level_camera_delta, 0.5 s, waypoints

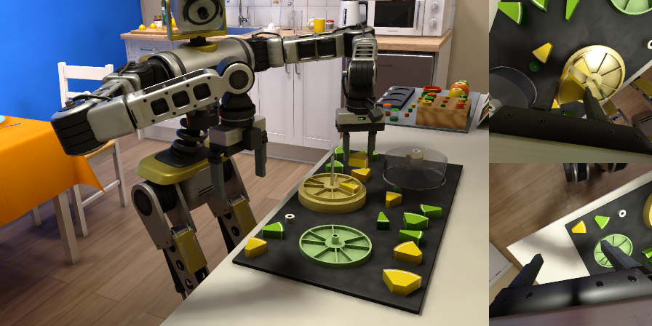R -26 398 854, 0 100 0, 66 0 75, 110. L 263 466 1115, 0 100 1, -100 0 4, 48. Base. Camera 1411, -2 39 92, 100 5 0

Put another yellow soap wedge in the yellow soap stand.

R499500500 L483540504500486500490 B500500500
